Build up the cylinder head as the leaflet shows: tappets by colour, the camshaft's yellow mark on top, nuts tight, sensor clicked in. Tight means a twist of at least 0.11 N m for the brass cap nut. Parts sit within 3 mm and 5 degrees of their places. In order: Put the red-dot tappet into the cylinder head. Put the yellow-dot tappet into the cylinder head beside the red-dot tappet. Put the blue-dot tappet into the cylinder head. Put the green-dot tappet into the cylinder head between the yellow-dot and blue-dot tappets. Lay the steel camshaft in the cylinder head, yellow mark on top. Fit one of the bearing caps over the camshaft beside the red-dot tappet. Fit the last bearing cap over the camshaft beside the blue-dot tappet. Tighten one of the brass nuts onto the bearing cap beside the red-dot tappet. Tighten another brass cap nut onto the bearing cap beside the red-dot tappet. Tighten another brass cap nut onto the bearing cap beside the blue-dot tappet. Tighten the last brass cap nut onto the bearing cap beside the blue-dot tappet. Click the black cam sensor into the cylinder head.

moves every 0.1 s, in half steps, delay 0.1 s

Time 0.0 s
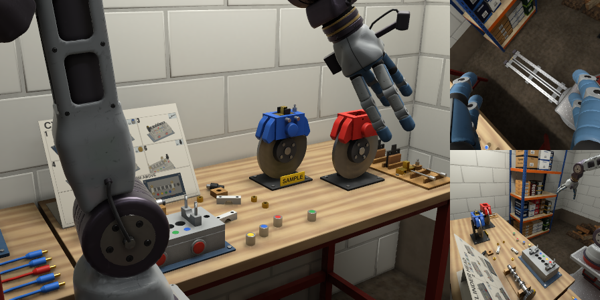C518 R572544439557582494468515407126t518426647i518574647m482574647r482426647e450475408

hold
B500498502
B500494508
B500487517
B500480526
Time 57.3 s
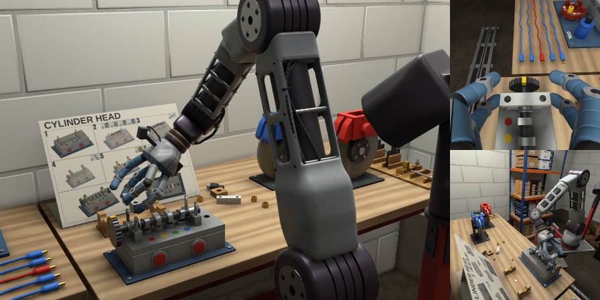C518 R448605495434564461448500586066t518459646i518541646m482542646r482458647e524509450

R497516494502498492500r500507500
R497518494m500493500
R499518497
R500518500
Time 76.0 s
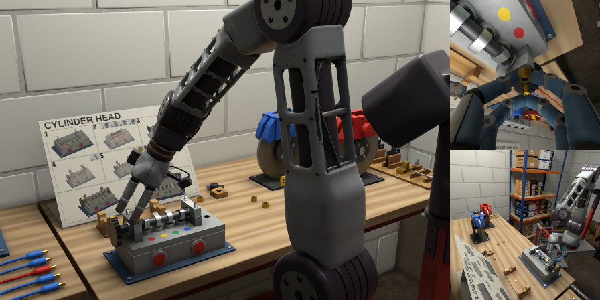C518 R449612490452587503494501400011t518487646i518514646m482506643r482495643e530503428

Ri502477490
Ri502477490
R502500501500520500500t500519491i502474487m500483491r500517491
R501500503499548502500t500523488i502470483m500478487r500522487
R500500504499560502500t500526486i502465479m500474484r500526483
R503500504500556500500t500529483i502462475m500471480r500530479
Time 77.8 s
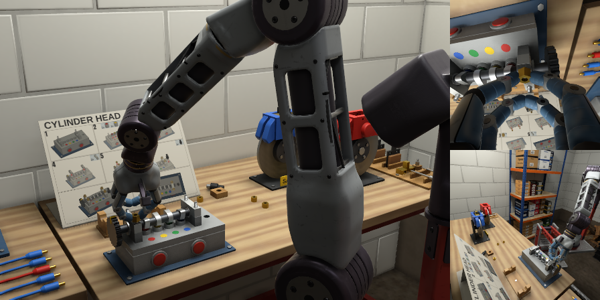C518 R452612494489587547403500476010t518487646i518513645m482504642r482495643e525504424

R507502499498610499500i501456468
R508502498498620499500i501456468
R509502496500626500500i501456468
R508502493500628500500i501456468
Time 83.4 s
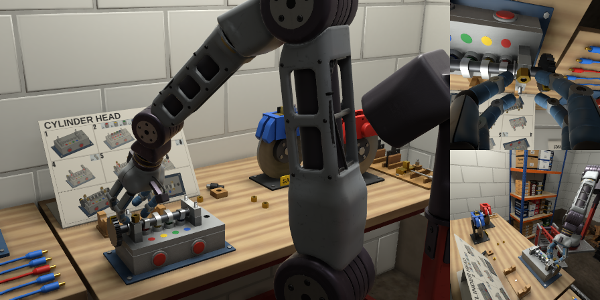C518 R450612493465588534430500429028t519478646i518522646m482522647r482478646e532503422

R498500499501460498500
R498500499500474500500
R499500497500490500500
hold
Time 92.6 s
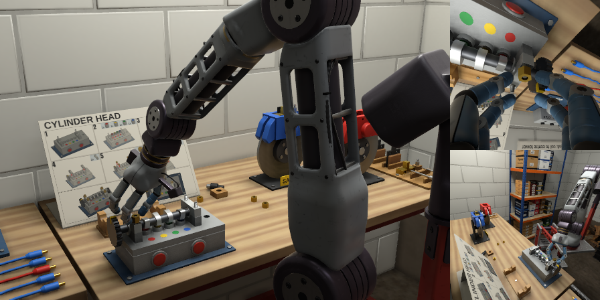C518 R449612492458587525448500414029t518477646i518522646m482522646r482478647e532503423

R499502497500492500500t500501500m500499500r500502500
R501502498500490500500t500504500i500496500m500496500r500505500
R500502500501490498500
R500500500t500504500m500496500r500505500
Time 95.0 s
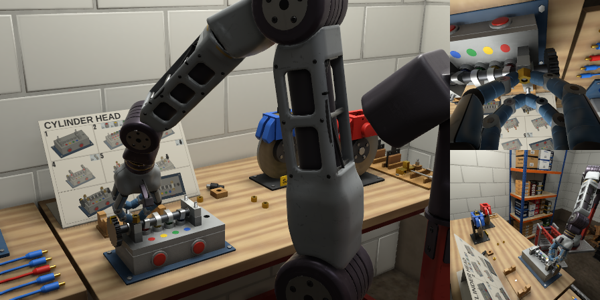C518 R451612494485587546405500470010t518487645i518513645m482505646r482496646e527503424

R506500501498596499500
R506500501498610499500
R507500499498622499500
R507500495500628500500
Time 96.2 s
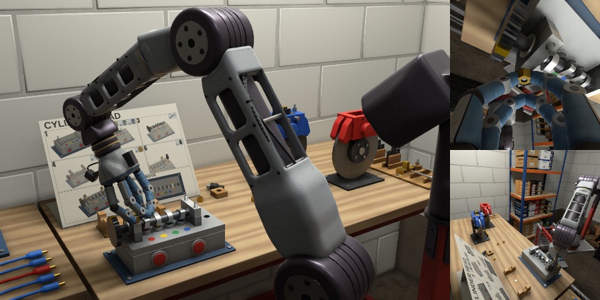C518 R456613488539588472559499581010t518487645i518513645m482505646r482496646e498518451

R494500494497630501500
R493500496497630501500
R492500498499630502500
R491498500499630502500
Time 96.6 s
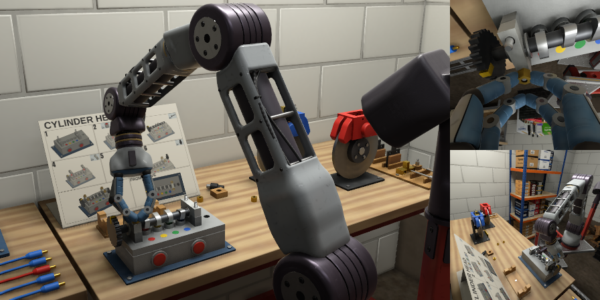C518 R453613487503588452600500505010t518487645i518513645m482505646r482496646e508515453

R492498502499630502500
R493498505499630502500
R494498506499622502500t501520490i500472485m500470481r500530481
R497498505499604502500t500504499i500494499m500494498r500506498
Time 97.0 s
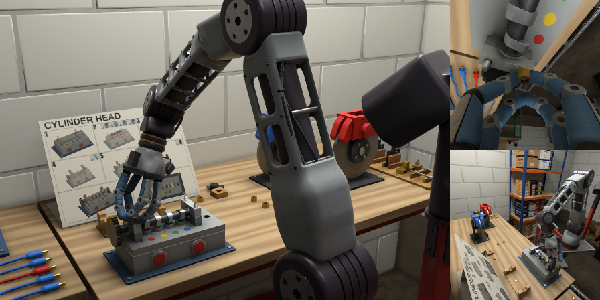C518 R450613488465588467569500427010t518487646i518513645m482505646r482496646e520508443

R497500505499578502500t500499500i500500501m500500501r500499500
R498500503500542500500i500501500m500500499
Rt500500499m500500499
R500500500500502500500t500500499i500500499m500500499r500501499
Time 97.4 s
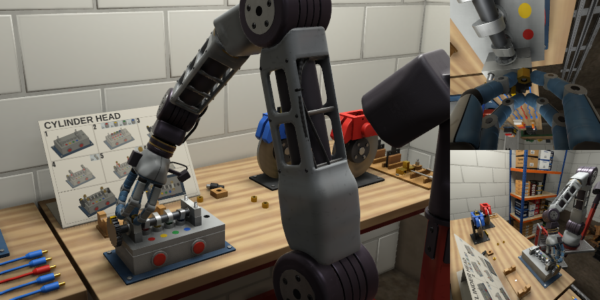C518 R449613489456588481539500408015t517484646i518515646m482507647r482493647e525505437

Rt500497499i500503499m500503499r500498499
Rt501491500i500509500m500510500r500491500
R500500500500492500500t501490501i500509501m500514500r500487500
R501500498500466500500t501495501i500506501r500487500
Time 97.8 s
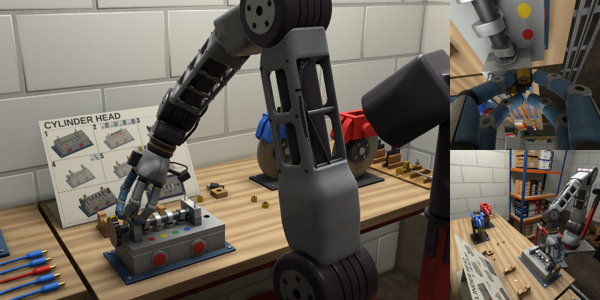C518 R450613488456588480541500409030t518476646i518522646m482515646r482486647e525506437

R502500497500436500500t500500501i500501501r500492500
R505500496500408500500i500499500
R506500497500390500500t500502500i500498500
R508500498500382500500
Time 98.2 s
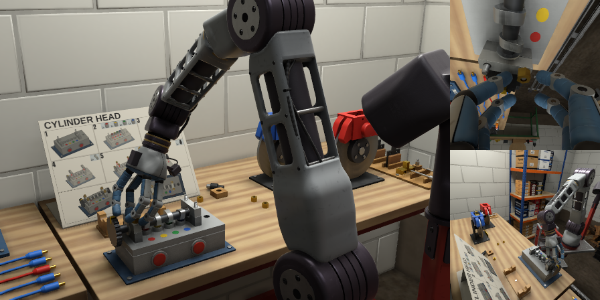C518 R451612487474588460584500446031t518476647i518523646m482522646r482478647e517510447

R508500498500380500500t500502500
R508500498500380500500
R508500502500380500500
R507500504500382500500
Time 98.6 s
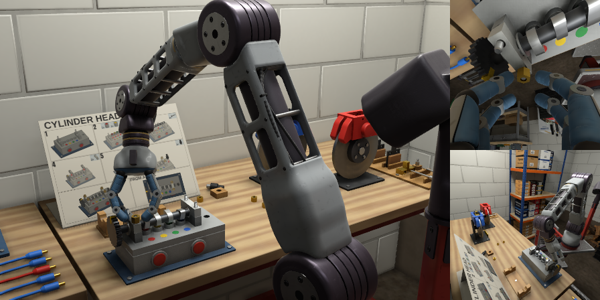C518 R454612487512588454597500526028t518478647i518522646m482522646r482478647e505516454

R506500506500382500500
R506500506501380498500
R505500507501380498500
R502500508500380500500
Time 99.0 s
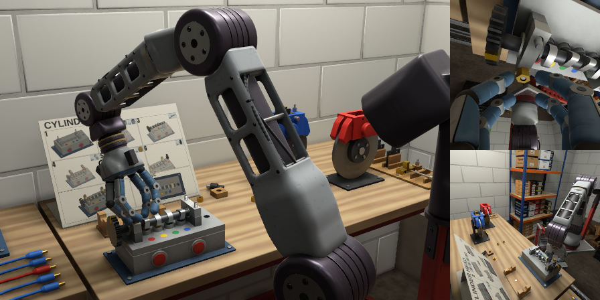C518 R456612489543587478546500589028t518478647i518522646m482522646r482478647e497518450

R500498509500380500500
R498498508500380500500
R496498507502380501500
R496500507502380501500
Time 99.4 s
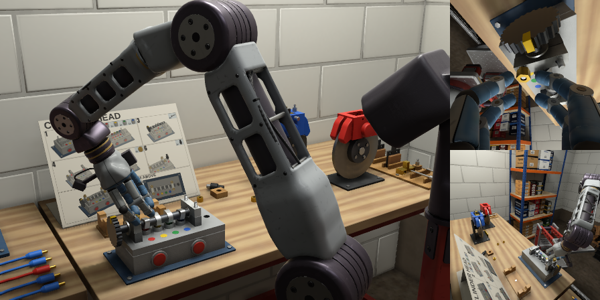C518 R456612492546587517465500594028t518478647i518522646m482522646r482478647e500513439

R494500506500382500500
R493500505500382500500
R492500502499386502500
R493498501501402503500
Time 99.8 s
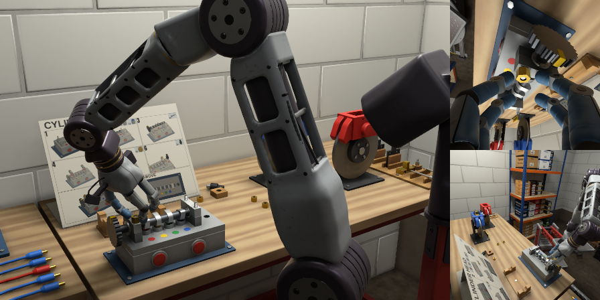C518 R454612494519587545407500538028t518478647i518522646m482522646r482478647e513507429

R496498500502428501500
R498500499500462500500
R500500500500486500500
hold
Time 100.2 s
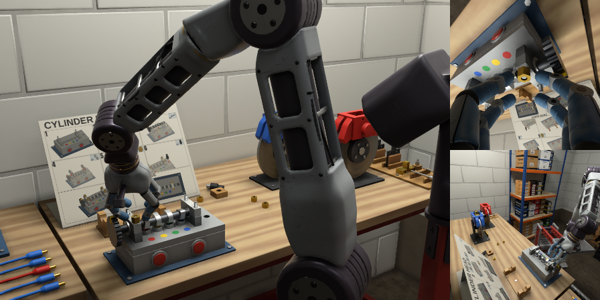C518 R453612494503587549400500505028t518478647i518522646m482522646r482478647e520504426

hold
R498502499500496500500t500501500r500501500
R498502499500492500500t500504500i500496500m500496500r500504500
R500502500t500505500r500505500
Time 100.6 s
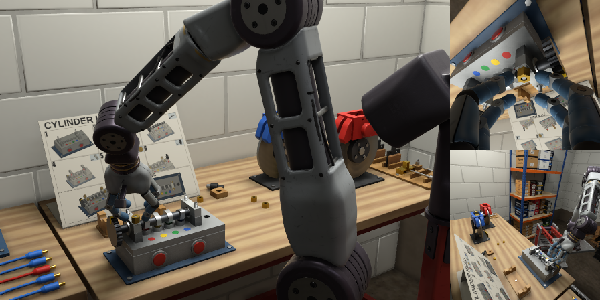C518 R452612494501587549400500502026t518480647i518521646m482521646r482479647e521504426

Rt500505500i500496500m500496500r500505500
Rt500505500i500496500m500496500r500505500
Rt500505500i500496500m500496500r500505500
Rt500500499i500496500m500496500r500505500
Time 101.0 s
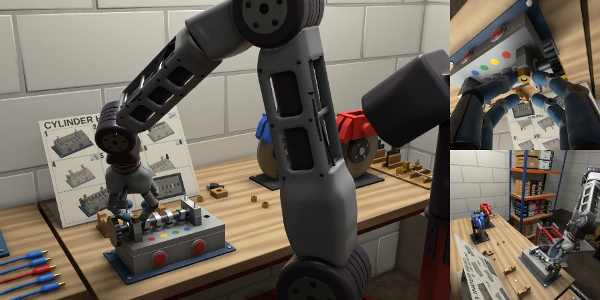C518 R453612494501587549400500501015t518485647i518516646m482516646r482486647e521504426

Rt500499499i500495500m500496500r500505500
Ri500501500m500496500r500505500
Ri500501500m500496500r500505500
Rm500496500r500505500
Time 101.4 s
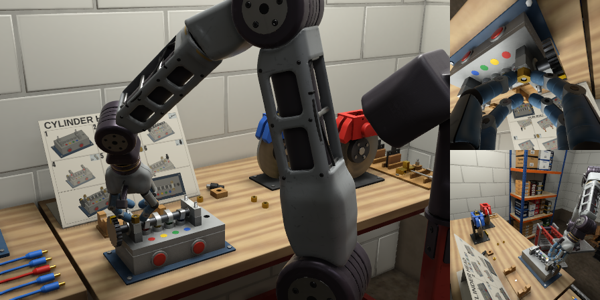C518 R452612494501587549400500501016t518483646i518515647m482511646r482491647e521504426

R500500500500504500500m500496500r500505500
R502500501500526500500m500495500
R504500500498556499500m500495500
R507502499498588499500t500506498i500490496m500491496r500510495
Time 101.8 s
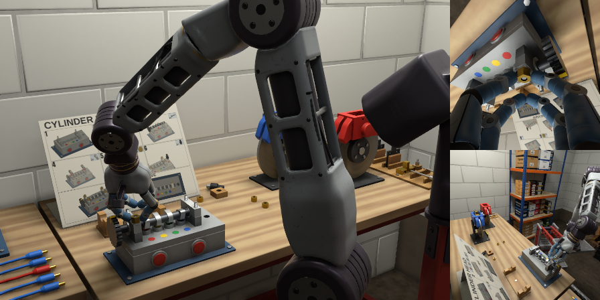C518 R453612494509587548402500519017t518483646i518516647m482508647r482494647e518505427

R508502498498610499500t500519492i500472486m500474484r500528483
R507502495500620500500t500530483i500458472m500461469r500541467
R507502495500622500500t500532481i500455468m500458465r500544462
R506500494501622498500t500531480
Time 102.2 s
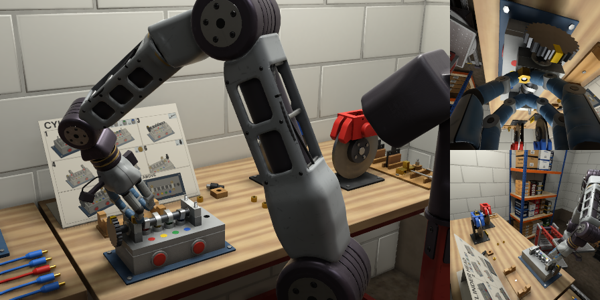C518 R456612493540588527445499584011t518487645i518513646m482505645r482496646e503511436

R504500493498622499500t500531481
R502502492498620499500
R500500491498620499500
R500502491500622500500
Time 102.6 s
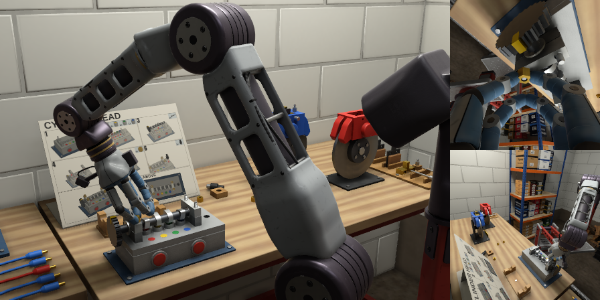C518 R456612490547587488526500597010t518487645i518513646m482506645r482497646e497517447

R498502492500622500500
R497500494500622500500
R496500495500622500500
R495500497499622502500
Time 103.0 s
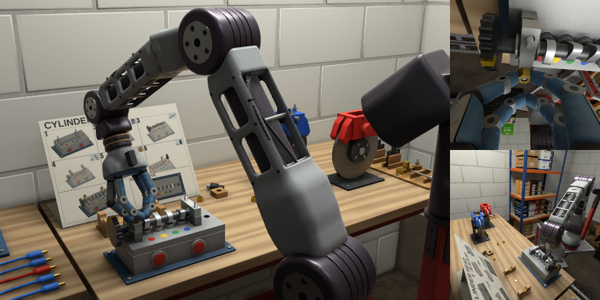C518 R455613487522588457590500544010t518486645i518513646m482506645r482497646e502517454

R494500499499622502500
R493500501500622500500
R493500501500620500500
R495500502500604500500
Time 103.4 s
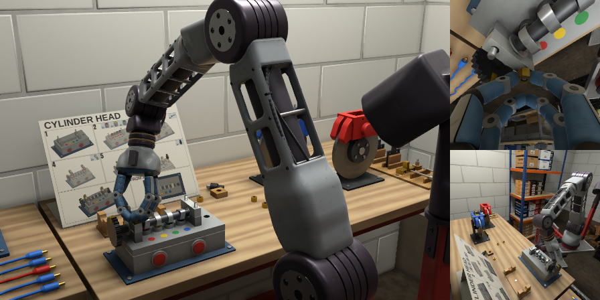C518 R452613487482587455593500463011t518486645i518513645m482506645r482497646e514512450

R496500503500582500500
R499500502500548500500
R500500500502520501500
hold
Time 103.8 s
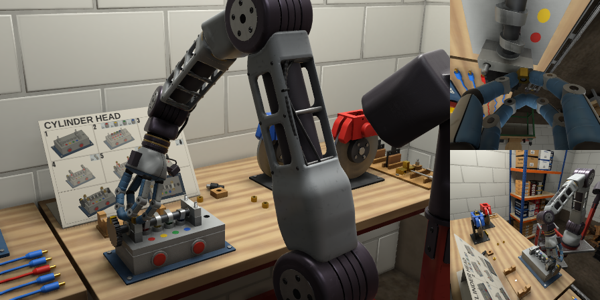C518 R451613487467587464573500431011t517485646i518512645m482506645r482497646e520508444

Rt502533480i500457470
hold
Rt501518492i500475488m500476486r500525485
Rt499500500i500499500m500499500r500501500
Rt500499500i500500501m500501500r500499500
Ri500500499
Rt501500499i500500499r500500499
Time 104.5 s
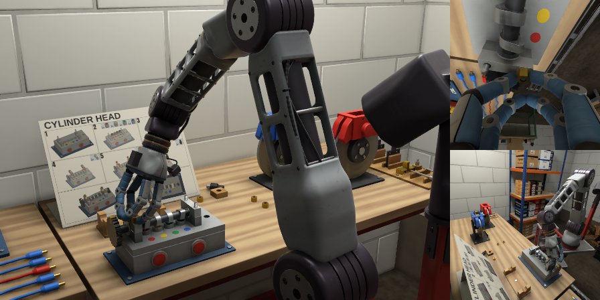C518 R451613487466588465572500431016t516483647i518515646m482508646r482494647e520508444

Ri500500499m500500499
Rt500496500i500504500m500504500r500496500
Rt501491500i500509501m500512501r500489500
Rt502490500m500512501r500486500
Ri500504501r500488500
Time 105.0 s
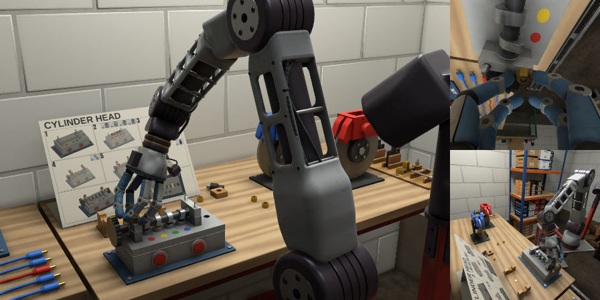C518 R451613487466588465572500431031t518475646i518522646m482517647r482485646e520508444

Rm500505500
Ri500499500
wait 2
Rt500500501
hold
Rt500501501
hold
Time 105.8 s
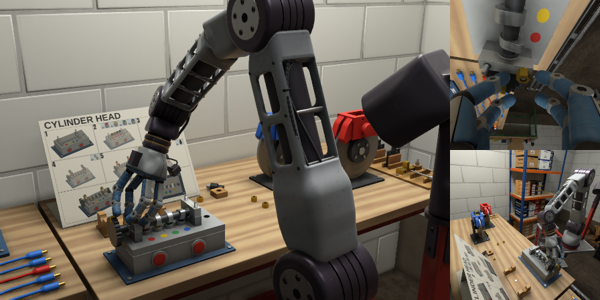C518 R451613487466588465572501431033t518473647i518522647m482522647r482478646e520508444

hold
R500502500t500501500
hold
hold
Rt500502500
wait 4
Rt501501499
hold
hold
Rt500501500
hold
R500500500498492499500
R500500500498484499500
R498502499500478500500
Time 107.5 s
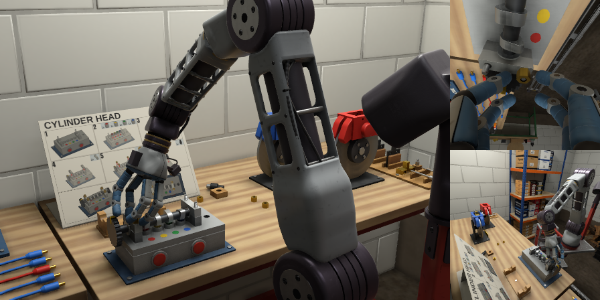C518 R451613487468587464575500434031t519476646i518522647m482522647r482478646e519509445

R499502497500476500500t500499500
R500502500500474500500
R500498500500474500500t500501500
R500500500500476500500
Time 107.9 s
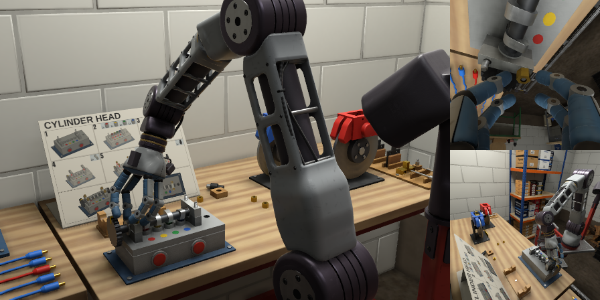C518 R451613487474587459585500447031t519475646i518522647m482522647r482478646e516510448

R500500500500476500500t500501500i500498500m500498500r500501500
R500500500500478500500t500503500i500495500m500495500r500505500
R501500498500480500500t500504500
R500500500500488500500t500504500i500495500m500495500r500505500
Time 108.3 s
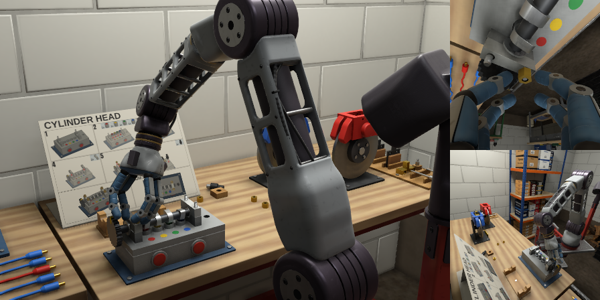C518 R451613487481588455592500462026t519478646i518519647m482519647r482481646e514512450

Rt500504500i500495500m500495500r500505500
R500500500t500504500i500495500m500495500r500505500
Rt500504500i500500499m500495500r500505500
Rt500504500i500500499m500495500r500505500
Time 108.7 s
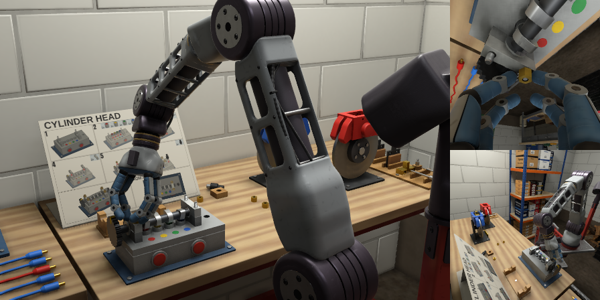C518 R452613487483588455594500465017t519483646i518516647m482513647r482486647e514512450

Rt500504501m500495500r500505500
Rt500504500m500495500r500505500
Rt500499500i500500501m500495500r500505500
Rt500502499i500499499m500498499r500501499
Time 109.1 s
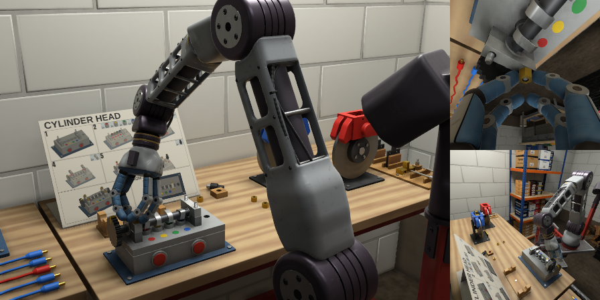C518 R451613487483588455594500465015t519486647i518517646m482508647r482492647e514512450

R500500500500504500500t500515494i500480492m500482490r500518490
R498500499500522500500t500528485i500464479m500466476r500534476
R497500501500542500500t500534478i500454467m500458465r500542465
R496500503500556500500t500530481i500458472m500462471r500538471
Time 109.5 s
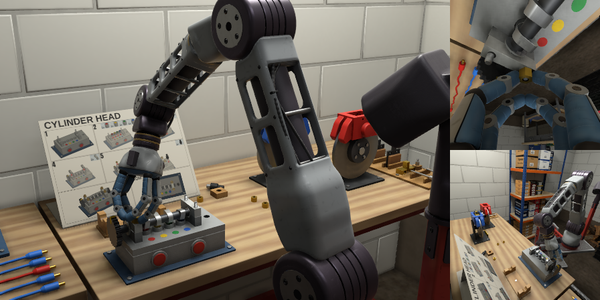C518 R451613487479588457590500456012t519488646i518516646m482505645r482495645e516511448

R498498503500556500500t500532479i500455469m500460467r500540468
R499498502500538500500i500456469r500540467
Rt501533479
Ri500458471
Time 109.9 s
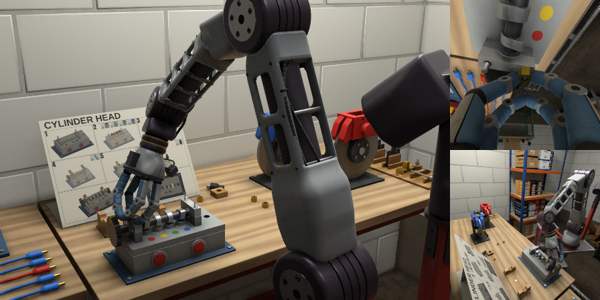C518 R449613487467587464572500431008t518489646i518513645m482504645r482495645e519508444

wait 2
Rt500518491i500476488m500477486r500523486
Rt500499500i500499500m500499500r500501500
Ri500501500m500501500r500499500
hold
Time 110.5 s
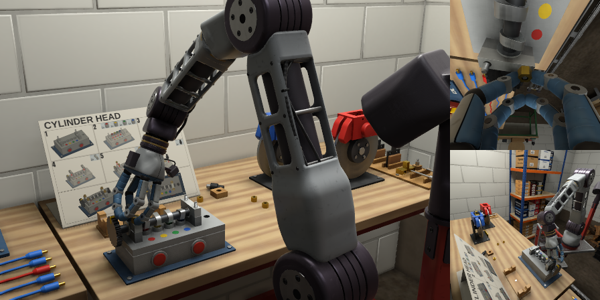C518 R450613487466587465572500431013t518486647i518515646m482507646r482493646e519508444

Rt500501499i500500499m500500499r500500499
Rt500500499
Rt501497499i500503499m500504500r500496500
Rt501491500i500508500m500512501r500488501
Rt501490500i500510500m500513501r500487501
Rt501491500i500506501m500510501r500490501
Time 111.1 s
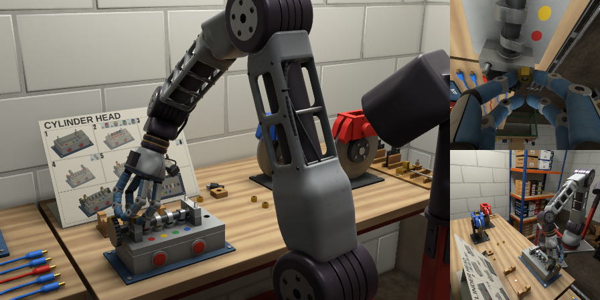C518 R450613487466587465572500431026t518479646i518522646m482514646r482486646e519508444

Rt500498500i500501501
Rt500502500i500498500
Rt500504500i500497500m500502500
Ri500497500m500501500r500499500
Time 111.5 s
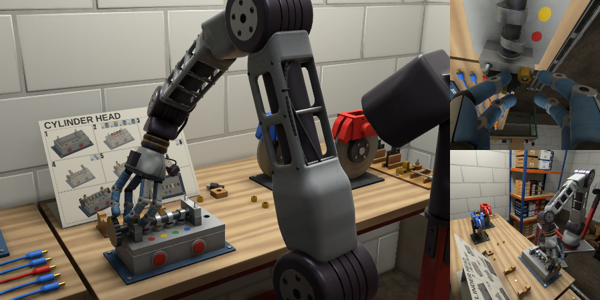C518 R450613487467588465572500431032t518476646i518524646m482521646r482479646e519508444

hold
hold
R502498501500486500500
R508496502500464500500
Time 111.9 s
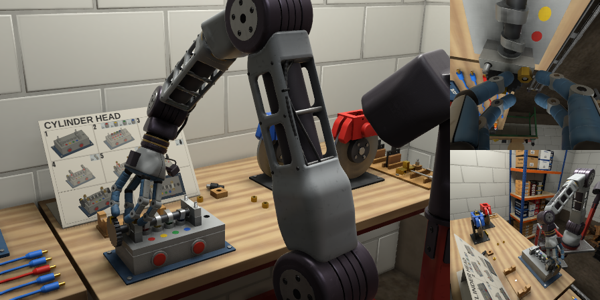C518 R450613487468588464574500433028t518478646i518522646m482522646r482478646e519509445

R510496503500446500500
R508498502500438500500
R504500500500450500500
R501500498500474500500
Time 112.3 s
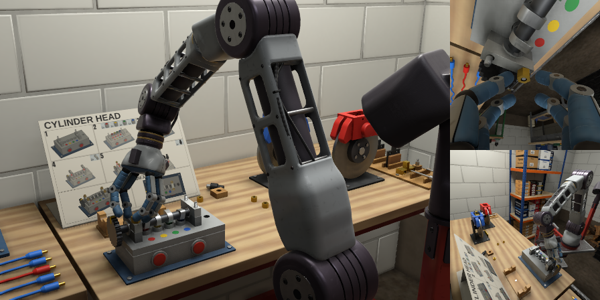C518 R452612488483588455594500465028t519478646i518522646m482522646r482478646e514512450

R501500498500492500500
hold
hold
R498502499t500502500i500497500m500497500r500503500
R497504498500502500500t500504500i500496500m500495500r500504500
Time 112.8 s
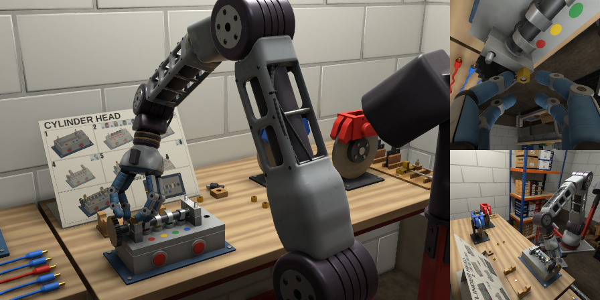C518 R452612487485588454595500468028t519478646i518522646m482522646r482478646e514512450

R497504498i500496500r500504500
Rt500504500i500496500m500495500r500504500
R498500499t500504500i500496500m500495500r500504500
Rt500504500i500496500m500495500r500504500
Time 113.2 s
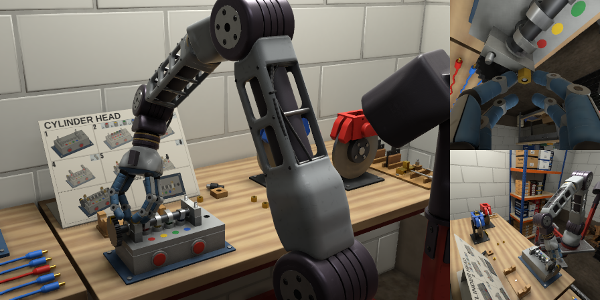C518 R452613487484588454595500468018t519483646i518517646m482516647r482483646e513512450

Rt500504500i500501500m500495500r500504500
Rt500499500m500495500r500504500
Rm500495500r500504500
Rm500495500r500504500
